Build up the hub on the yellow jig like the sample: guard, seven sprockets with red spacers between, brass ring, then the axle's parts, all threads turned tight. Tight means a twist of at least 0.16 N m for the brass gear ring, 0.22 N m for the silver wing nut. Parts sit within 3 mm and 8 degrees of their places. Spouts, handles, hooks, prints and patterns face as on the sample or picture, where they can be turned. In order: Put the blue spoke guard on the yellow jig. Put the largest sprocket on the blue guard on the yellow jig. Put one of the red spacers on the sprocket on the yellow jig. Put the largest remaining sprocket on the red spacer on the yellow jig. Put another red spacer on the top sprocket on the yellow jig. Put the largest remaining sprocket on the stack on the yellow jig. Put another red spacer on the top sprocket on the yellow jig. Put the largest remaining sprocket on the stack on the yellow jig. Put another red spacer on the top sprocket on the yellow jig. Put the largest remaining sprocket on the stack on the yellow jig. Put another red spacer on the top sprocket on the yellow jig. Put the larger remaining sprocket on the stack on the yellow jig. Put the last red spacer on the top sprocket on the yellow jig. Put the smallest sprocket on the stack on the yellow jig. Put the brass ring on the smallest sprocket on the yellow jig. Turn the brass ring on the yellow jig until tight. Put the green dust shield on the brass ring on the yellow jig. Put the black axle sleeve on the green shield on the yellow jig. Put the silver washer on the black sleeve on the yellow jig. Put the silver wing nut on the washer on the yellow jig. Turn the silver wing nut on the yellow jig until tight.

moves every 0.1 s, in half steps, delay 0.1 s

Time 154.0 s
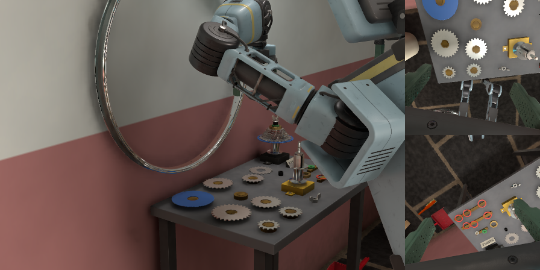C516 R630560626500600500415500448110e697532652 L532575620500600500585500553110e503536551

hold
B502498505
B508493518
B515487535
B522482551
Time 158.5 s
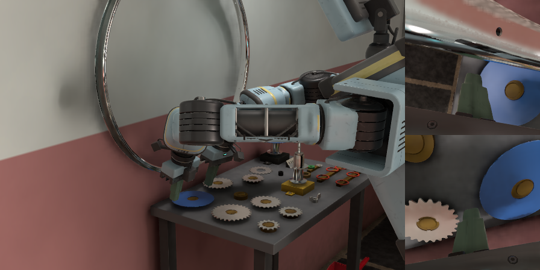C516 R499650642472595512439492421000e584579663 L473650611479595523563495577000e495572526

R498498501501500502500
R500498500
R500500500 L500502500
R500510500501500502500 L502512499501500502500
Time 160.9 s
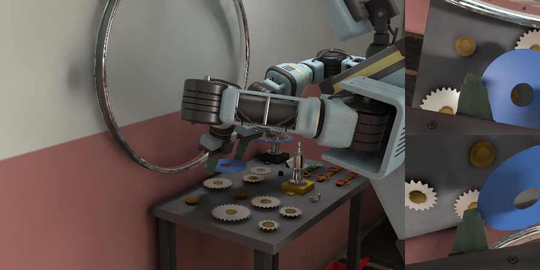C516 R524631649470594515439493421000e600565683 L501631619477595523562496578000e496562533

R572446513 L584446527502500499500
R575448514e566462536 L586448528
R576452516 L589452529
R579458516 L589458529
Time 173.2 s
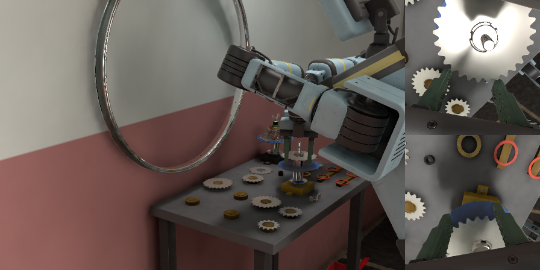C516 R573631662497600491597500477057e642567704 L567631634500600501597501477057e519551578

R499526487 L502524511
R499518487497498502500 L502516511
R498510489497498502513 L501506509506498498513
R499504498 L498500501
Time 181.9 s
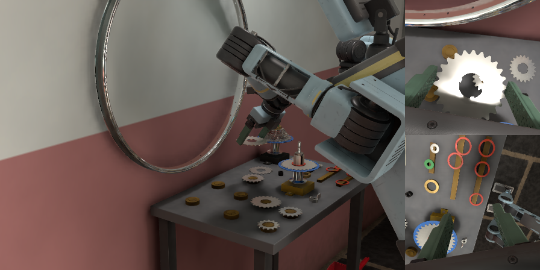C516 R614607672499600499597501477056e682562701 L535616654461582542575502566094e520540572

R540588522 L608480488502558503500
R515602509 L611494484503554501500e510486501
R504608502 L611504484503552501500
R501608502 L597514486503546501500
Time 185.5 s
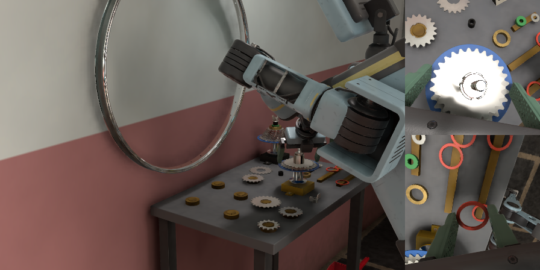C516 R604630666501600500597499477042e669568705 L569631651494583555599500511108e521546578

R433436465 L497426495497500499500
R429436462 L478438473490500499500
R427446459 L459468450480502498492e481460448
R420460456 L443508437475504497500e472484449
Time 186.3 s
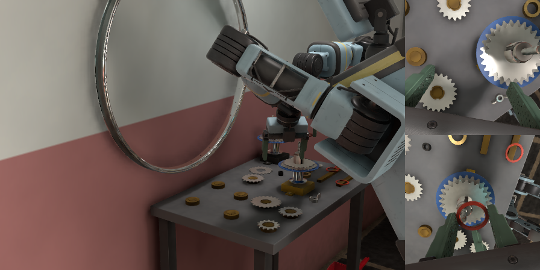C516 R572616649501600500597499476042e629557700 L552630631498596528600500506100e512540562

R486552492 L453582445468504499500
R500548500 L456578450471504499500
R501536502 L462570455474502500500e489536505
R500520500 L471554466481502500500
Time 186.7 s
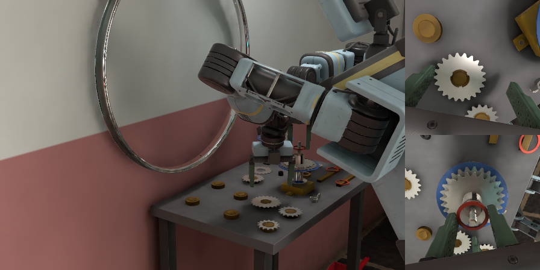C516 R570625648501600499597499476042e627561699 L544646621500600509600500503100e508548561

R500506500 L482534478488502500500
L491518489
L498506497498500501500
L500500500
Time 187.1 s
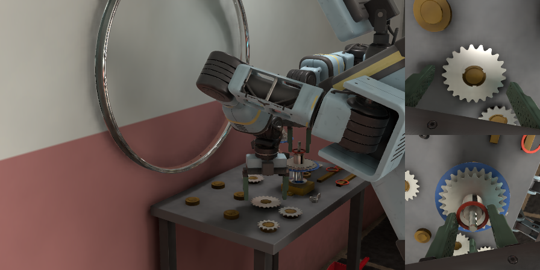C516 R570626648501600500597499476042e626562700 L540652617500600502600500502100e507553562

hold
L500500500
R501506502 L502510503499500498500
R501514502 L503518505
R501516502 L502516503
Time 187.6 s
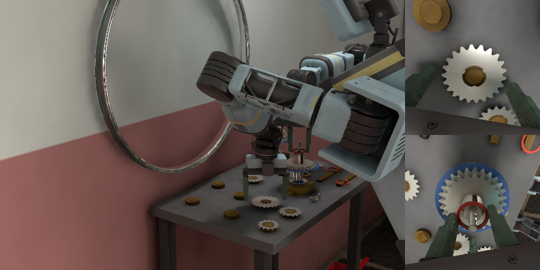C516 R570626648501600500597499476042e627563700 L541653617500600501600500502100e507554562

R501516502 L501508502500498500474
R500520500501500502500
R500526500 L500500500500500500500
R500528500
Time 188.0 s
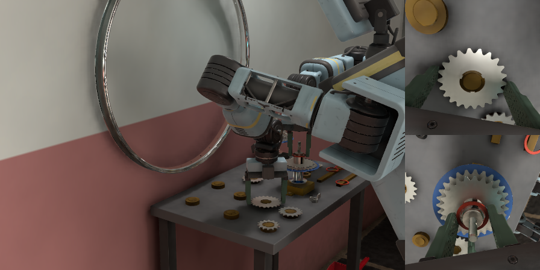C516 R570630649500600500597500476042e627565700 L541655617500600501600500503087e507555563

R500522500500500500514 L500496500
R500512500 L507482496
R500500500 L516468488
R500480500e503484501 L538460471e507464493
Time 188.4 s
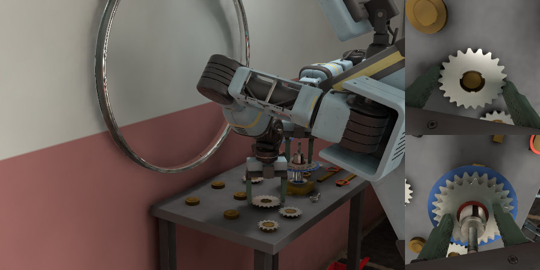C516 R570635649500600500597500476056e626568700 L541654617500600501600500503087e507555563

R500460500e506472498 L559454462e515452498
R504432502e512462500 L553436490501498502500e513470501
R511422510500502500500e523460502 L534418528503496501500e522454505
R529458534500510500500e553482516 L517408553504496500500
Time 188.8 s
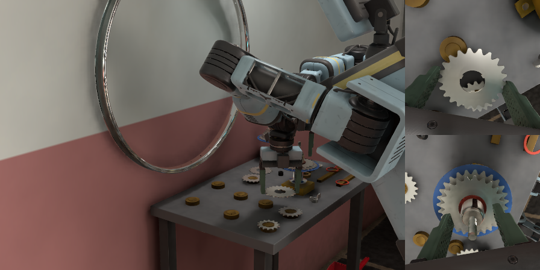C516 R571624649500600500597500476056e629560700 L552641613499600502600500504087e511544562

R551508558500518500500e581510527 L510408565506496501500
R564546571499520498500e593528527 L512412571504496502500
R564560571499520498500 L518418576504496502500
R563566569500520500500 L531436580506494501500
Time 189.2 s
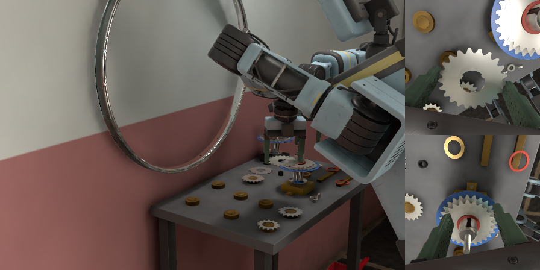C516 R582627661500600499593499464056e647565705 L555621627499600505600501507087e517536566

R563566569500522500500 L548454583507494503500
R563564569500522500500 L562480584507496503500e563498569
R563562569500520500500 L564504575506496501500e562508567
R562562567502520499500 L542534547e539520551
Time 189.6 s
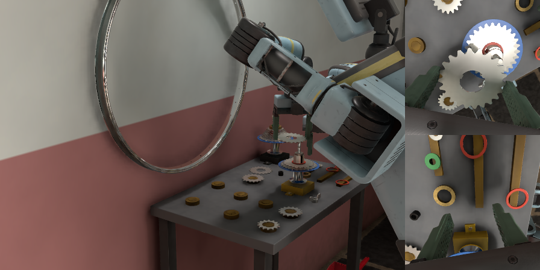C516 R593639674500600499587499452056e663571706 L564613642497600508599502510087e526535576

R553556561502518499500 L515554519
R539542546500514500500 L500556504
R526528531500508500500 L499544498
R515514516503504501500 L501524497
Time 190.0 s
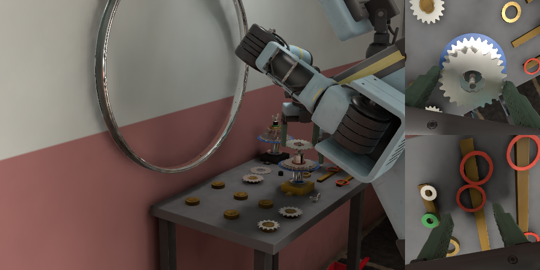C516 R606652688500600499580499440056e679576703 L570624649497600509599502512087e531541584

R505504504
R499500498500500500500
hold
hold
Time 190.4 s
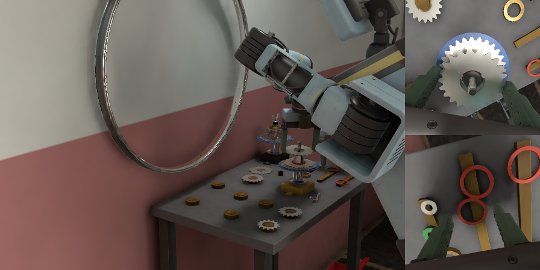C516 R607653689500600500579500439056e680576703 L570626649497599510599502512087e531542584

R500510500 L500502500501500502500
R500520500500502500500 L501506497
R500516500 L501510497
R500506500500500500474 L500512500
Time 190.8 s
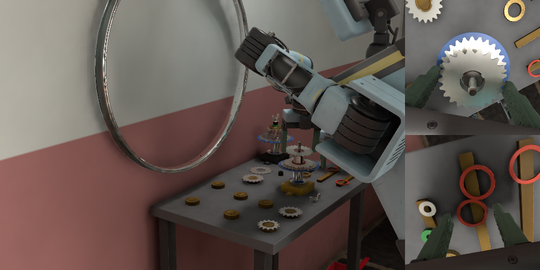C516 R607655689500600499579500439056e679577703 L570626648496599510599503511087e531541585

R500502500 L500510500
L500508500
L499504503
L499502506
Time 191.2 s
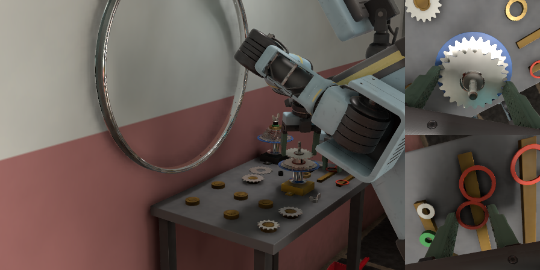C516 R607656689500600499579500439042e679577703 L570629648496599510599503512087e531543585

hold
L497500507
L498502504496500498500
L498504504491500496500
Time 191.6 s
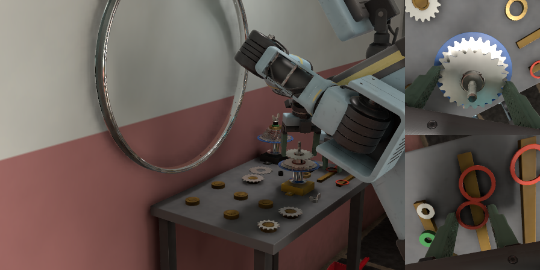C516 R607656689500600500579500439042e679577703 L570629649497600509599502511087e531544586

L498504501493500497500
hold
hold
hold
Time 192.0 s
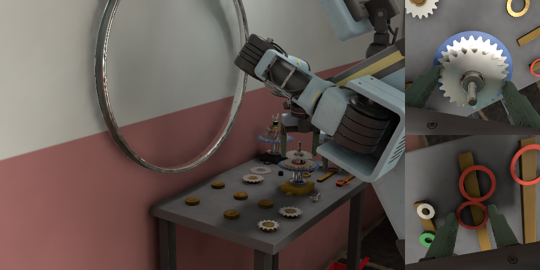C516 R607656689500600499579500439042e679577703 L570630649499600505599501511087e531545586

L498510501497500499500
L498520501494500499500
L500524500494500499500e496530509
R498498501 L500520500497500499513e490530504
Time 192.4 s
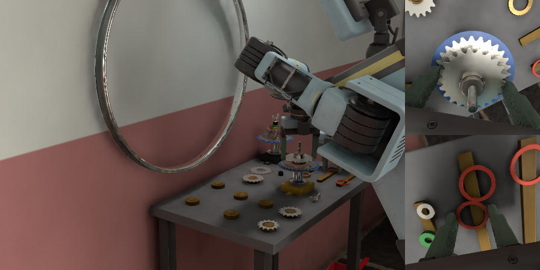C516 R607656689500600499579500439042e679577703 L570633648500600502599500511087e531549588

R497482499 Le495518503
R494462494 L500500500
R484440482e490476504 L500482500
R472428468e471474507 L500464500
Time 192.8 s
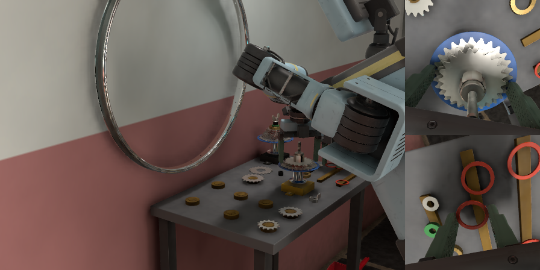C516 R606650688500600499579500439042e679576703 L570634649500600501599500511100e530551588

R459422455e452472509 L499440498
R453424445499500498500e436466512 L494424494
R448424441 L474428478500496500500
R448424441 L453448456499494498500
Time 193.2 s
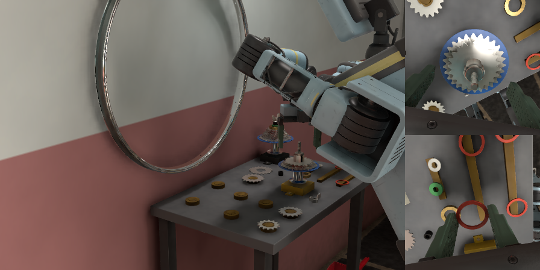C516 R595631676500600500579499439042e666567705 L567619647500600501599500512100e528544583

R445426440 L435470442500492500500e449470435
R443432437 L425492434500492500500e445480428
R438444433 L421498432499492498500e446488423
R435458428 L420496430497492499500
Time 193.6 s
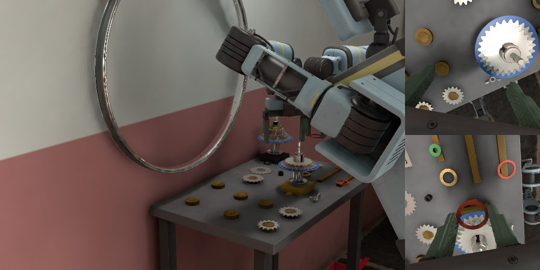C516 R583617662500600500579499439042e647558704 L552615633500600502598499518100e516539567

R432480427 L421490432498492501500
R437506431 L422488433500492500500
R459536455 L418490441500492500500e466500417
R484554482 L413496456500492500500e474504429
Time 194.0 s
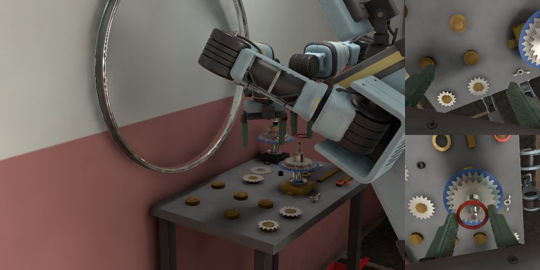C516 R571616649501600500579499439042e631556700 L537613620500600502597499523100e508539553

R497554499 L416510491e482516469
R501542502 L427522523498498501500
R501524502 L446524530498498501500
L466518524
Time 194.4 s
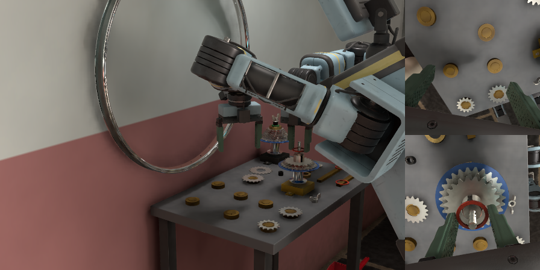C516 R570626649500600499579499439042e627561700 L519616620500600501596500527100e504543546

L484508512
hold
hold
R500508500
R499516498
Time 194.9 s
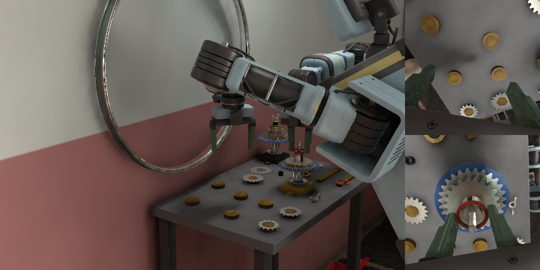C516 R570626648500600500579500439042e627561700 L517617622500600501596500527100e504545547

R499520498
R500520500
R500524500
R500526500498500501513
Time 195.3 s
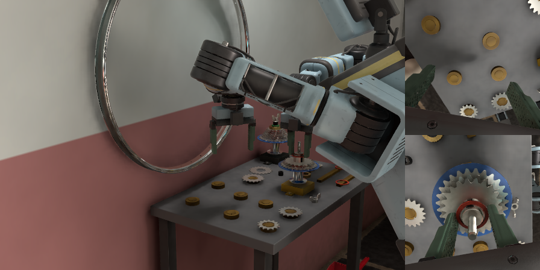C516 R570631648500600500579500439042e626564700 L517617622500600501596500527100e504545547

R500518500
R500506500500500500500
R500500500
R500496500
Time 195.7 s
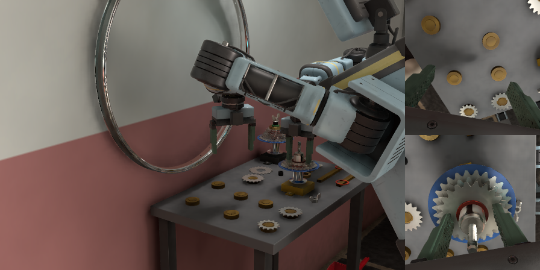C516 R570634648500600499579500439055e626566700 L517617622500600501596500527100e504545547

R500480500
R500460500e504474500
R500432500e507458496
R498410504500504500500e511450495
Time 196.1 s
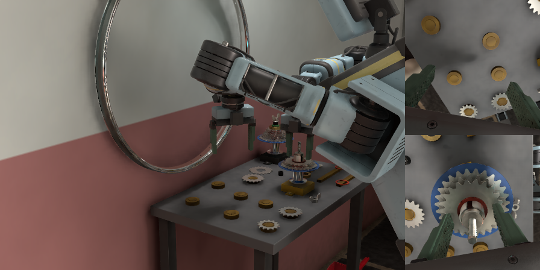C516 R570628648500600499579500439055e627561700 L517617622500600501596500527100e504545547

R488402519500516500500e517450496
R478408540498532501500
R462440564498552501500
R449470584498568501538
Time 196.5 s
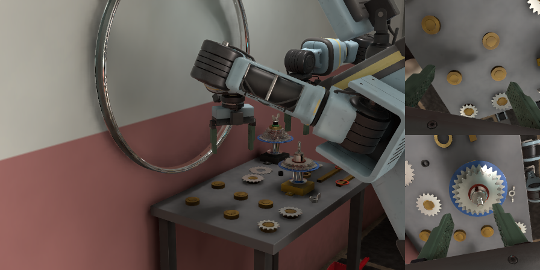C516 R567608654499600499567500426055e631552699 L517617622500600501596500527100e504545547

R444488595498576501500e502494499
R443498597498578504500
R443508597500582504500
R447522595500586504500
